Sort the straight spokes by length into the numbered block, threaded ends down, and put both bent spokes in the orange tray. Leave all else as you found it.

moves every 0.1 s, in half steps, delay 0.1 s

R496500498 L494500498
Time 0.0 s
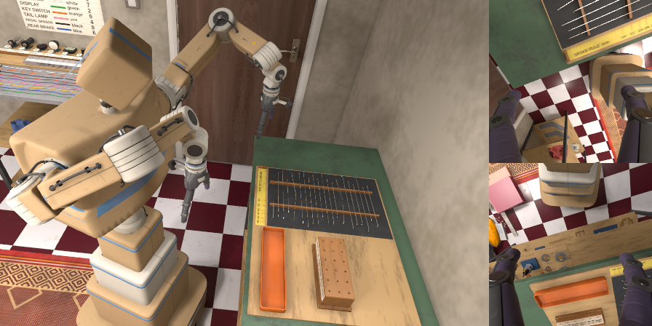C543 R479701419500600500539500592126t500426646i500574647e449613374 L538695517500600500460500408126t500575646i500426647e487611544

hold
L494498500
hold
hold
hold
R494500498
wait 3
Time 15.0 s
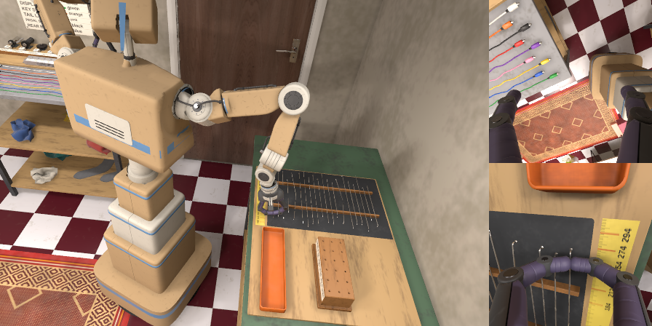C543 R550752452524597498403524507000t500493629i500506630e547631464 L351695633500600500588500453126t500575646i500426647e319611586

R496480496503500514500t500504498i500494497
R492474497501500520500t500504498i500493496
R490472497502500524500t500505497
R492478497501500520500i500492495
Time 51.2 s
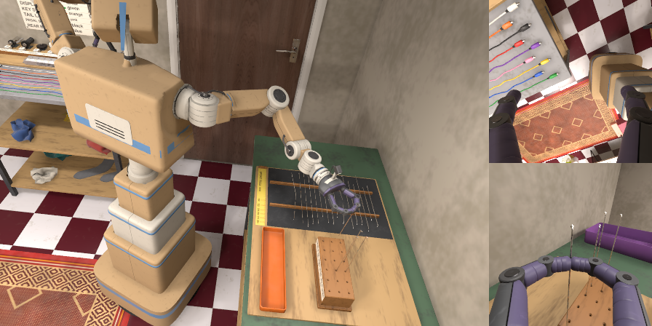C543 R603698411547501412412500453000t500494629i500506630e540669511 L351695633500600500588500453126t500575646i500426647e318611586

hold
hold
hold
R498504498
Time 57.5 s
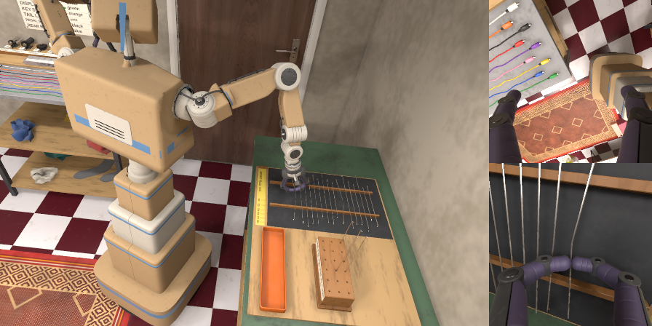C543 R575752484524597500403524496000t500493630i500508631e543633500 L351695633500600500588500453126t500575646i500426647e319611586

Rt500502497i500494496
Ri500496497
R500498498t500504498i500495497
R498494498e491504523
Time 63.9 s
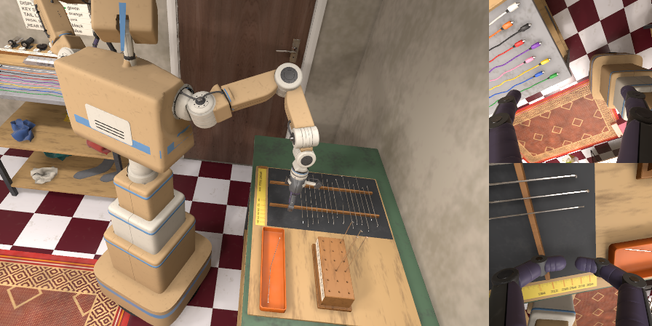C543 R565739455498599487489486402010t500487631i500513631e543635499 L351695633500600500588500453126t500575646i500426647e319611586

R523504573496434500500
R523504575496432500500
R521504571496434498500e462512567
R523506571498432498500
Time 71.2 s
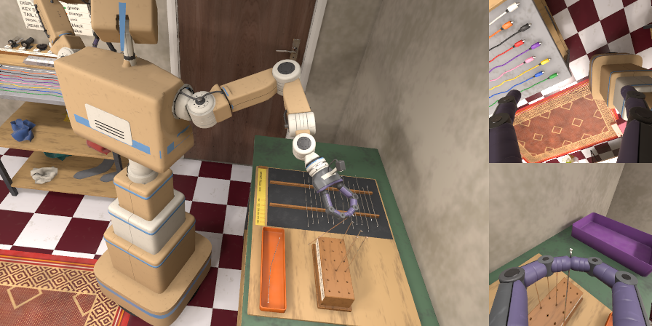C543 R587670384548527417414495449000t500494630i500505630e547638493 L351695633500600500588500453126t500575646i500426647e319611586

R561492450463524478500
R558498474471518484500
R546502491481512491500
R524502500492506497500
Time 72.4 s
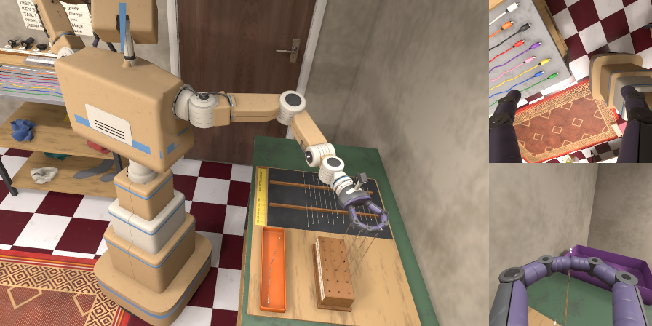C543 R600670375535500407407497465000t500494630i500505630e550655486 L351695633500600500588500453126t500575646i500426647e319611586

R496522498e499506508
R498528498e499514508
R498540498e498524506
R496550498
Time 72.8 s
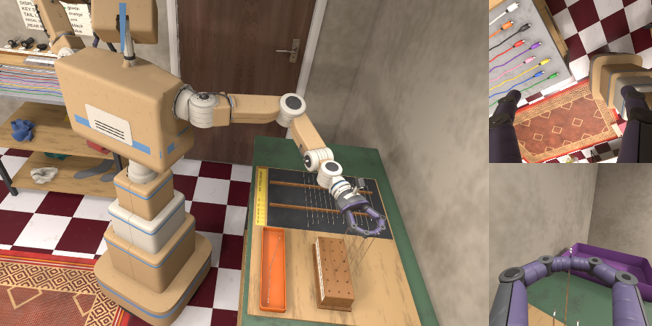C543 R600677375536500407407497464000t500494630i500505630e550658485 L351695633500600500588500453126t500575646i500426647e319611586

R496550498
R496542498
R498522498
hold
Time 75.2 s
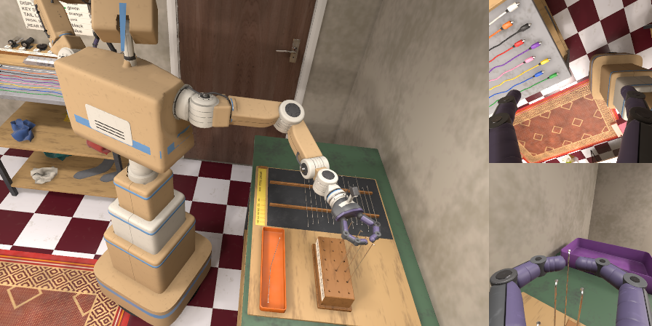C543 R599683381536503407407497464011t500486630i500513630e549660490 L351695633500600500588500453126t500575646i500426647e319611586

R469500578536506506500
R470518586549510507500e466386566
R472538588555512506500e463390548
R479554582555512506500e469414524
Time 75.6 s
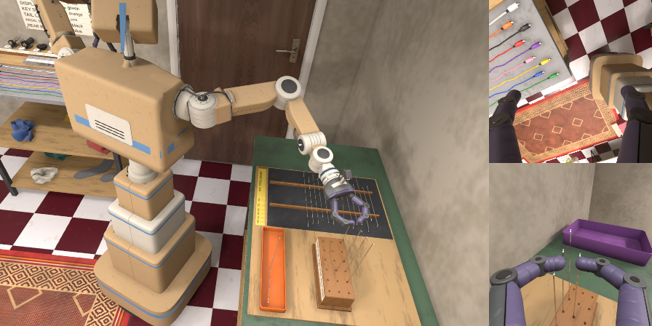C543 R594686396532527409405503468011t500486630i500513630e544639501 L351695633500600500588500453126t500575646i500426647e319611586

R485570575555512506500e476432506
R488584569556512504500e487448487
R490588563554512502500e496464472
R492594559554512502500e504474462
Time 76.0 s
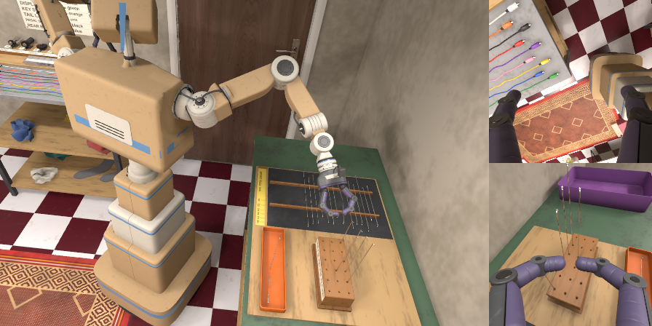C543 R590702412523561424403510478011t500486630i500513630e541627497 L351695633500600500588500453126t500575646i500426647e319611586

R490594555552510501500e507482453
R489592553552510499500
R486594555554508496500
R482592555556508496500
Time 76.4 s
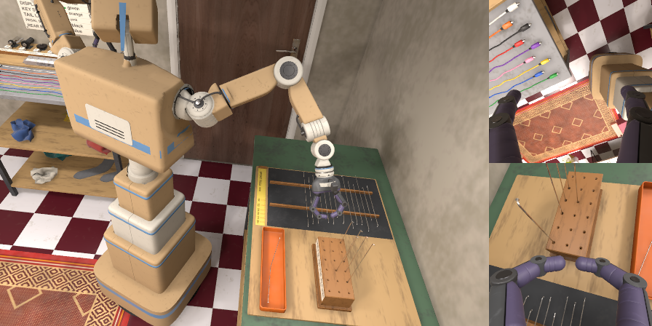C543 R589722425519584449402516491011t500486630i500513630e544624485 L351695633500600500588500453126t500575646i500426647e319611586

R478588556556506494500
R474584556558506492500
R473570550552504491500
R477550540540504491500
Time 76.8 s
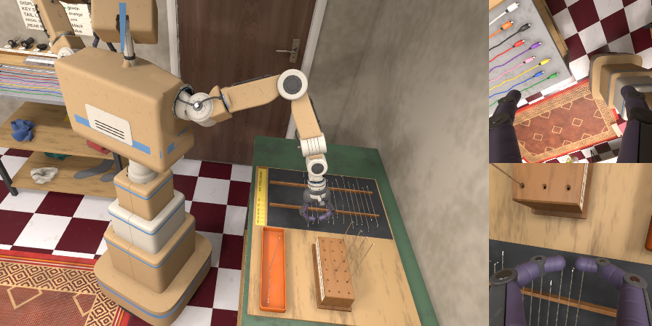C543 R584742439522597488403522504011t500486630i500513630e546628468 L351695633500600500588500453126t500575646i500426647e319611586

R484528525524502494500
R491510509512500497500
hold
hold
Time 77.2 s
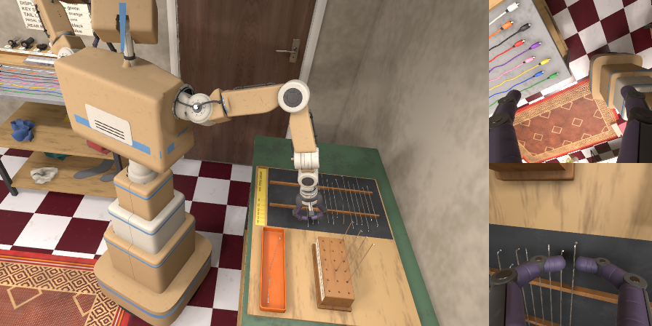C543 R582746443524597498403524507011t500486630i500513630e546630463 L351695633500600500588500453126t500575646i500426647e319611586

hold
R498500498
R498502498
R498516498
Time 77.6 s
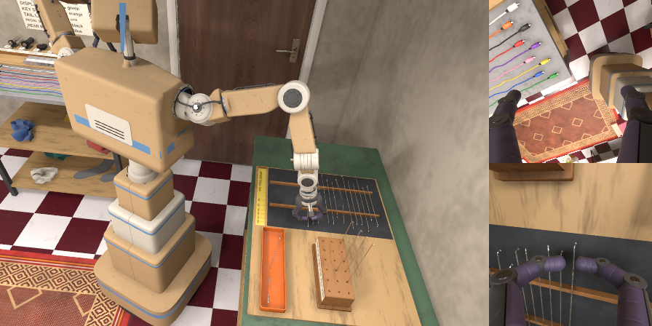C543 R582746443524597498403524507011t500486630i500513630e546630463 L351695633500600500588500453126t500575646i500426647e319611586

R498530496
R496530496
R498522498
hold
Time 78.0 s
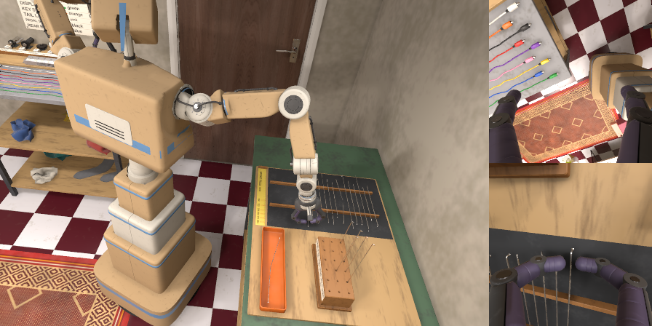C543 R582752443524597499403524507011t500486630i500513630e547634461 L351695633500600500588500453126t500575646i500426647e319611586

R498502496
hold
Rt500506500i500495500
hold
Ri500495500
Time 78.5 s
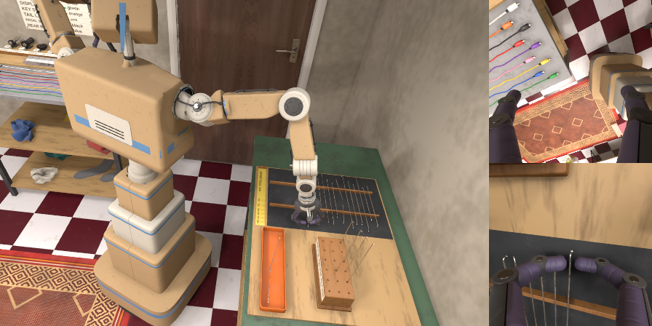C543 R582752443524597498403524507002t500491630i500510630e547635461 L351695633500600500588500453126t500575646i500426647e319611586

Rt500503500i500495500
Rt500503500i500495500
Rt500503500
Rt500500499i500497498
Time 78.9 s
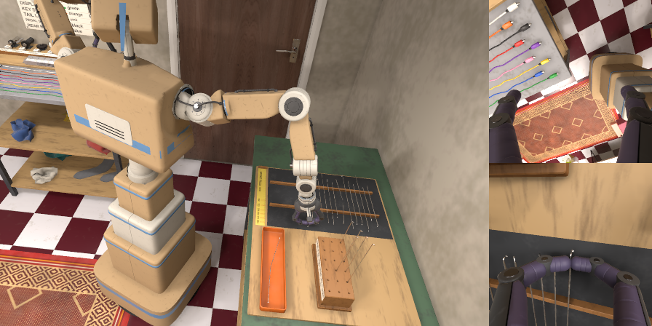C543 R582752443524597498403524507000t500493630i500506631e547635461 L351695633500600500588500453126t500575646i500426647e319611586

Rt500503498i500494496
Rt500504497i500493495
Ri500493496
Rt500505497i500492495
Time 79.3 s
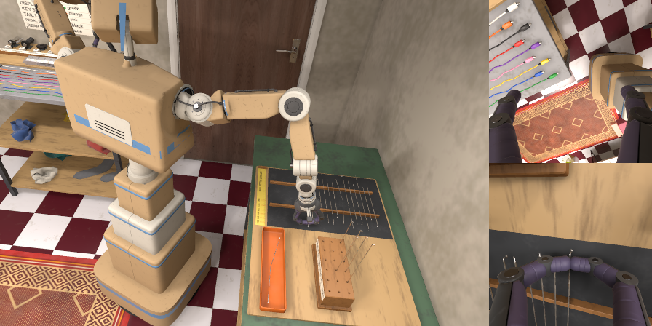C543 R582752443524597498403524507000t500493630i500506630e547635461 L351695633500600500588500453126t500575646i500426647e319611586

Ri500491495
R496490498500500504500t500506496i500490494
R494478498501500512500e497482512
R492472499501500520500
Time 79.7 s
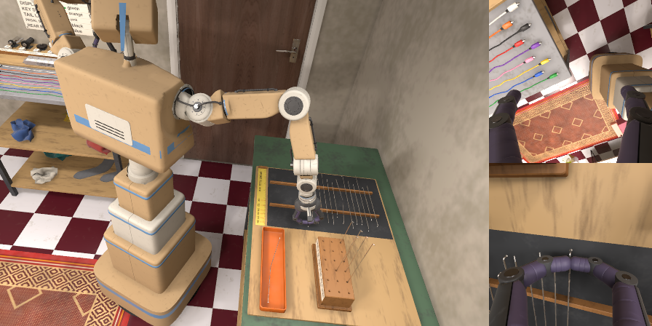C543 R582751443520598499402521507000t500493630i500505630e547633462 L351695633500600500588500453126t500575646i500426647e319611586

R492472499502500524500
R492478499501500520500
R496486498
R496494496500500504500
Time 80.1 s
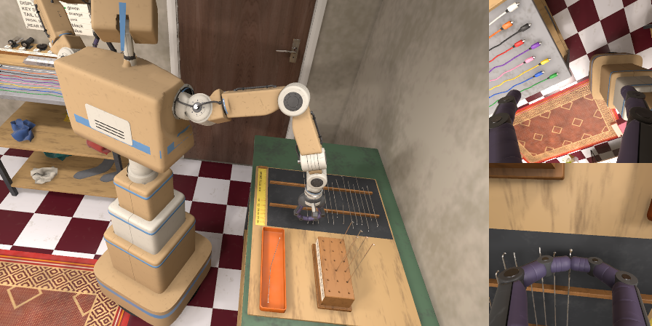C543 R581746443508600499401508508000t500493630i500505630e546631462 L351695633500600500588500453126t500575646i500426647e319611586

hold
hold
R497476484492498501500
R496450468484494503500
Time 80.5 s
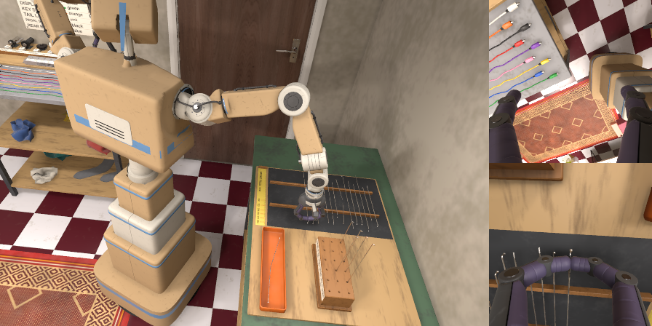C543 R580745442507600497401507507000t500493630i500505630e546630463 L351695633500600500588500453126t500575646i500426647e319611586

R493424454474492506500
R492406442468492506500
R494398436464492506500
R496394432462490506500e480464565
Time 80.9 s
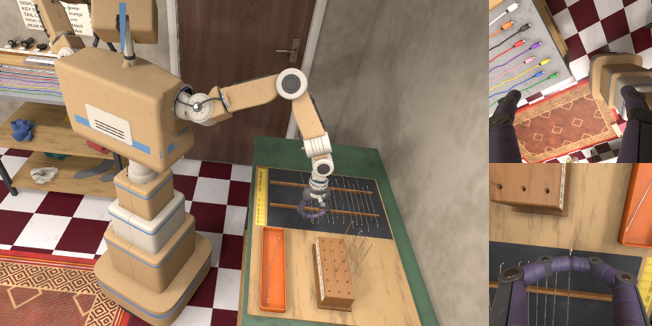C543 R579724429504596474400504499000t500493630i500505630e543621474 L351695633500600500588500453126t500575646i500426647e319611586

R496396432460492507500
R498398432460492505500
R502402432460492501500
R501404430460490499500
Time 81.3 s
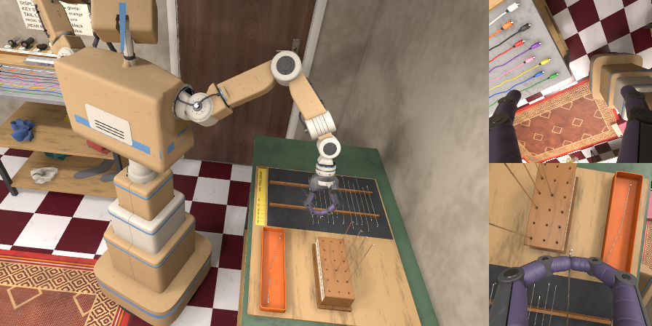C543 R580703414505585448400501492000t500493630i500505630e540617484 L351695633500600500588500453126t500575646i500426647e319611586

R503404428460490497500
R505406428458490495500
R507410425455490493500e501522544
R509414423453490493500e506530538
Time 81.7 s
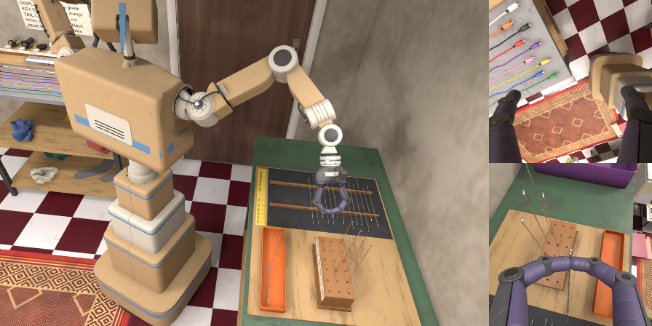C543 R581684399512566426401501484000t500493630i500505630e539618491 L351695633500600500588500453126t500575646i500426647e319611586

R513418417449490491500e514542529
R519428417449488491500
R526436414447488489500t500505497i500492495
R532446412445488488500t500502499i500495497
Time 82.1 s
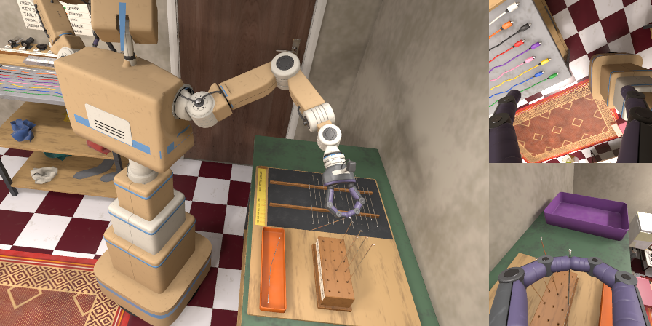C543 R586668381522535409403500477000t500493630i500505630e544628491 L351695633500600500588500453126t500575646i500426647e319611586

R544460413443488486500
R555476422447490485500
R554492442461492487500
R544502463477494491500
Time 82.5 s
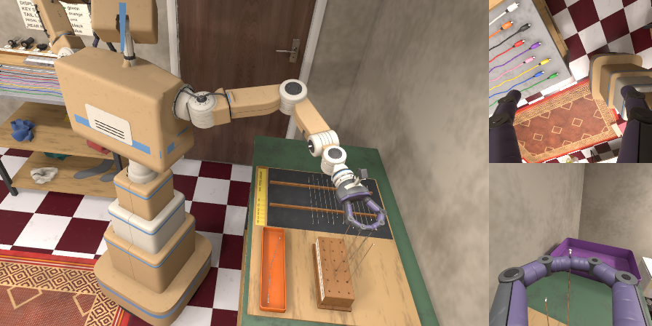C543 R596663368528505404404499472000t500493630i500505630e550647482 L351695633500600500588500453126t500575646i500426647e319611586

R523502484
hold
hold
hold
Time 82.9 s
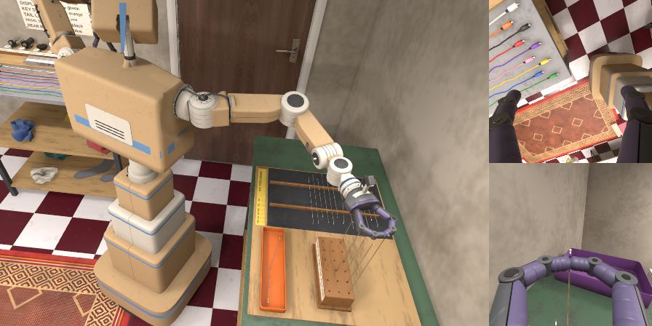C543 R600663367530500405405500470000t500493630i500505630e551651479 L351695633500600500588500453126t500575646i500426647e319611586

hold
R498500496
R498502496
R498506496
R500510496
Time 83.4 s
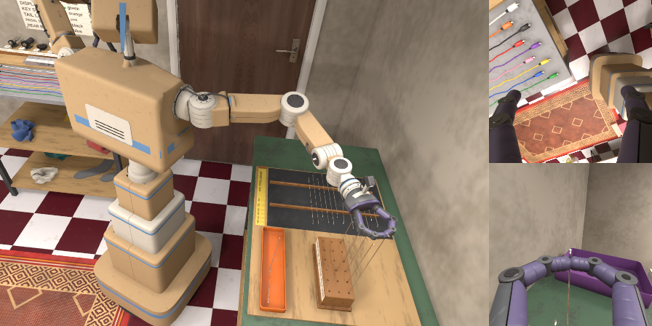C543 R600664366530501405405500470000t500493630i500505630e551651478 L351695633500600500588500453126t500575646i500426647e319611586

R498514498
R498518498
R498522498
R498532498
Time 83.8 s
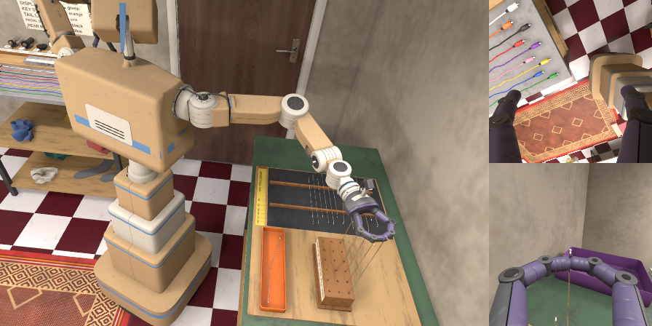C543 R600668366530501405405500470000t500493630i500505630e551653477 L351695633500600500588500453126t500575646i500426647e319611586

R496544498e501522508
R496550498e498526506
R498546498e498526506
R496532498e499522508
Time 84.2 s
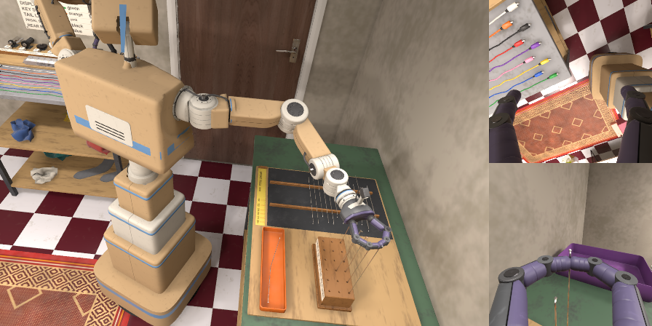C543 R600676366530500405405500470000t500493630i500505630e551658476 L351695633500600500588500453126t500575646i500426647e319610586

Re499512512
hold
hold
R498500498
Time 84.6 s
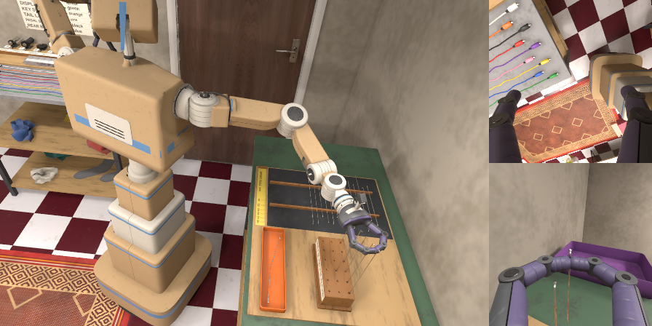C543 R600680366530500405405500470000t500493630i500505630e551659475 L351695633500600500588500453126t500575646i500426647e319611586

hold
Rt500501499i500498498
Rt500499500i500499500
Rt500498500i500502500
Rt500495500i500505500
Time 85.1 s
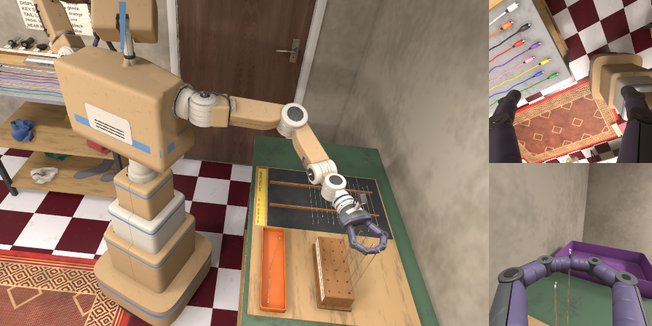C543 R600680366530501405405500470000t500492630i500505630e551659475 L351695633500600500588500453126t500575646i500426647e319611586

Rt500493500i500508500
Rt500496500
hold
hold
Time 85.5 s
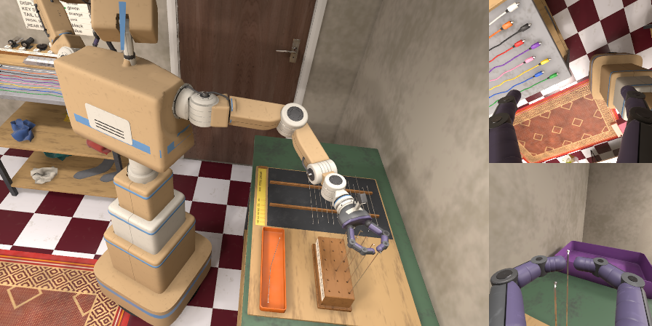C543 R600680366530501405405500470009t500487630i500513630e551659475 L351695633500600500588500453126t500575646i500426647e319611586

R495494508
R488484529
R483486553506500500500t500499500
R481498571518500501500
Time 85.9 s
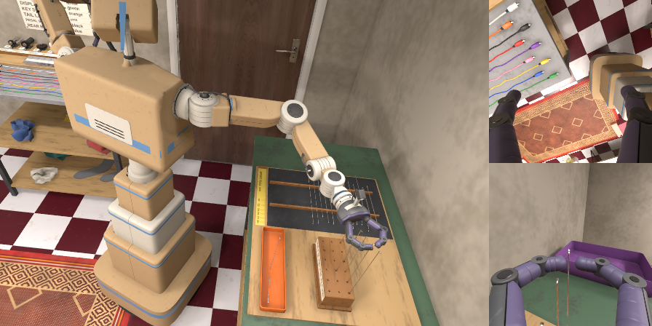C543 R598678374530504405405501470010t500487630i500513631e551656482 L351695633500600500588500453126t500575646i500426647e319611586

R482512585530502502500e481426583
R482522593538502504500
R482532599544502503500
R482542597546504503500
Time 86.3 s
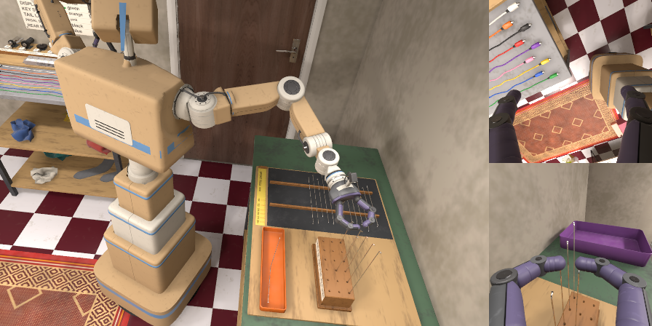C543 R595683391530526408405506471010t500486630i500513631e546640496 L351695633500600500588500453126t500575646i500426647e319611586

R486552589548506503500
R487562585550506503500
R489568579550506503500e478446499
R489576573550506503500e485458489
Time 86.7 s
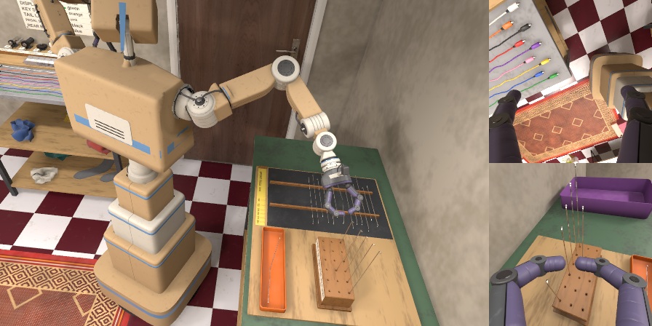C543 R593698412526559424403515479010t500486630i500513631e541627498 L351695633500600500588500453126t500575646i500426647e319611586

R490582567550508503500e494470476
R490584561548508501500e502482468
R492586559548506499500e507490457
R490590557550506499500
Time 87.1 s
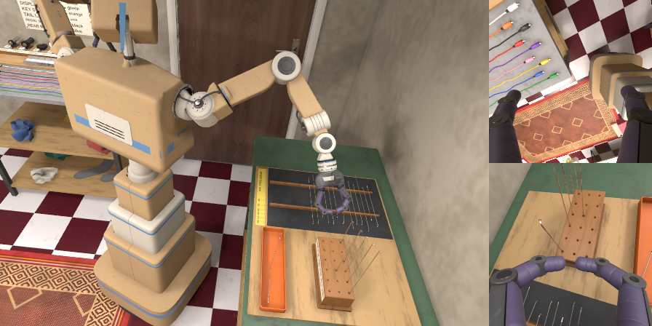C543 R591714424522579443403519488010t500486630i500513631e541621489 L351695633500600500588500453126t500575646i500426647e319611586

R490588555550506499500
R490590555550504499500
R487588553550504497500
R486586555552504495500
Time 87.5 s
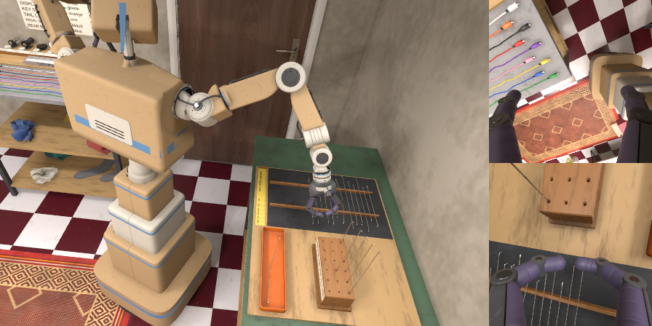C543 R589733437522594473402522499010t500486630i500513631e544624476 L351695633500600500588500453126t500575646i500426647e319611586

R487574551546504495500
R490554539536502496500e509530449
R491532523522500497500e504520468
R495512508510500497500
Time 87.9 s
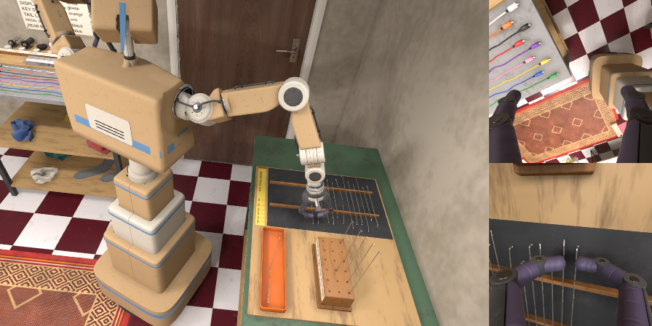C543 R588746446524597497403524507010t500486630i500513631e546629464 L351695633500600500588500453126t500575646i500426647e319611586

hold
hold
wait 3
R496498494
hold
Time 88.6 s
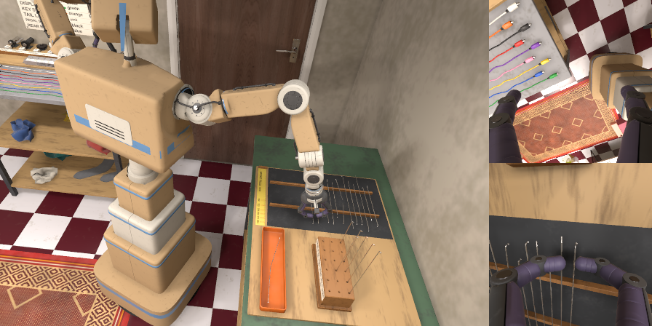C543 R588746446524597498403524508010t500486630i500513631e546630463 L351695633500600500588500453126t500575646i500426647e319611586

hold
hold
R496514498
R496530500502498500500
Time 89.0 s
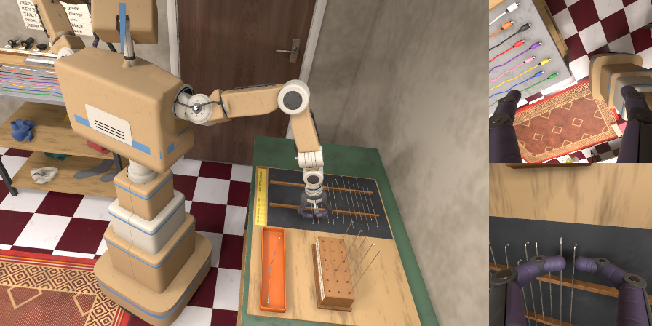C543 R587747446524597498403524508010t500486630i500513631e546630463 L351695633500600500588500453126t500575646i500426647e319611586

R498532500
R500522498
hold
R496502498
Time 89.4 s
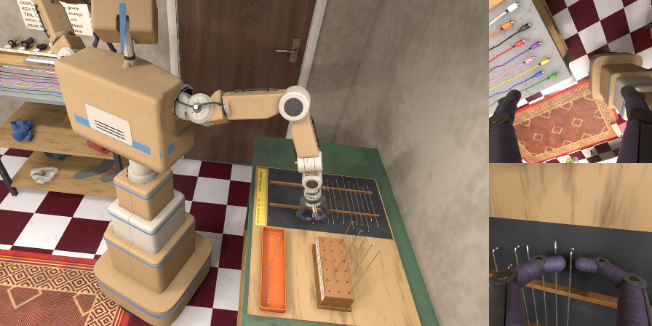C543 R588752446524597499403524507010t500486630i500513631e547635461 L351695633500600500588500453126t500575646i500426647e319611586

hold
Rt500505500i500495500
hold
Ri500495500
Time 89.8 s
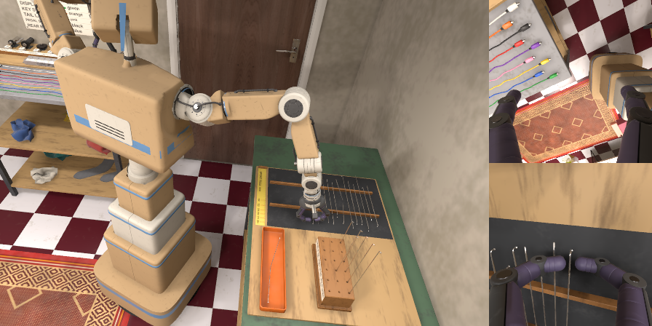C543 R587752446524597499403524507006t500488630i500511631e547635461 L351695633500600500588500453126t500575646i500426647e319611586

Rt500503500i500495500
Rt500503500i500495500
Rt500503500
Rt500500499i500498499
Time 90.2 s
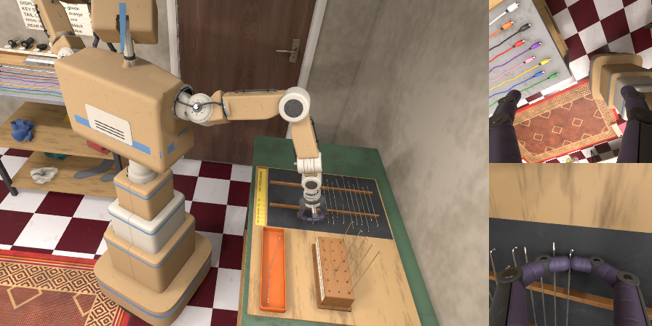C543 R587752446524597499403524507000t500493630i500506631e547635461 L351695633500600500588500453126t500575646i500426647e319611586

Rt500502498i500495497
Rt500503497i500493495
Rt500505498
Rt500505497i500492495
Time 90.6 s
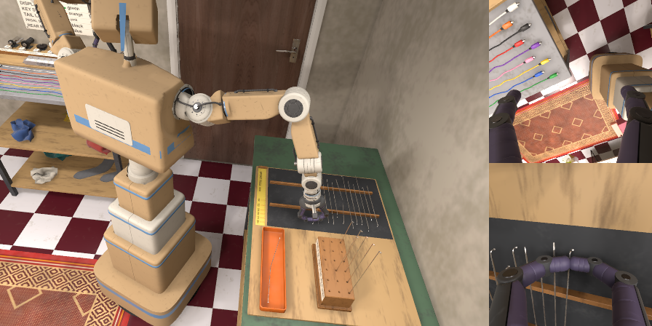C543 R587752446524597499403524507000t500492629i500505630e547635461 L351695633500600500588500453126t500575646i500426647e319611586

R498496498
R496490498500500506500t500504498i500493496
R494478496501500514500t500503499i500495498
R494472496501500520500
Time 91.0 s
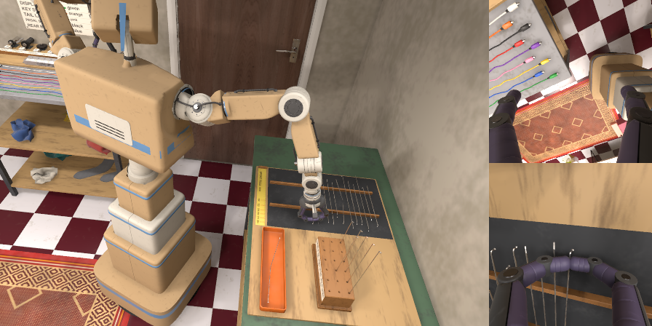C543 R587751447521598499403521507000t500493630i500505630e547634461 L351695633500600500588500453126t500575646i500426647e319611586

R492470499502500524500
R492476499501500520500
hold
hold
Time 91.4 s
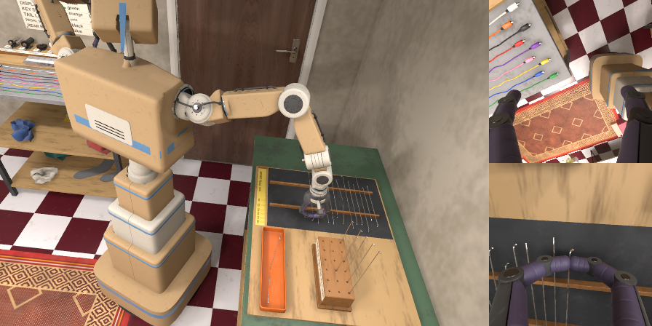C543 R586746446508600500401508507000t500493630i500505631e546632462 L351695633500600500588500453126t500575646i500426647e319611586

hold
R497478486490498501500
R496454472480496503500
R495426458470492504500
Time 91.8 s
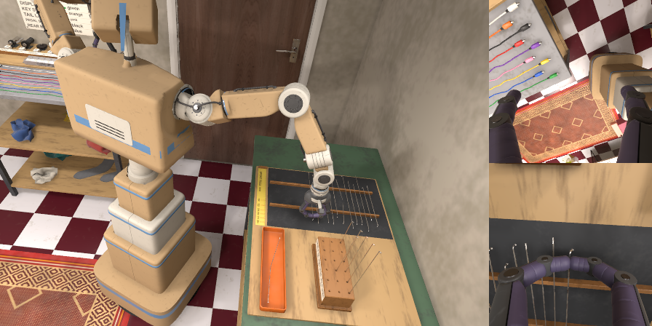C543 R586742444507600493400507505000t500493630i500505631e546629466 L351695633500600500588500453126t500575646i500426647e319611586

R493410450462490506500
R493398446458490507500
R493400446458492507500e481470579
R492402444456492505500e481478577
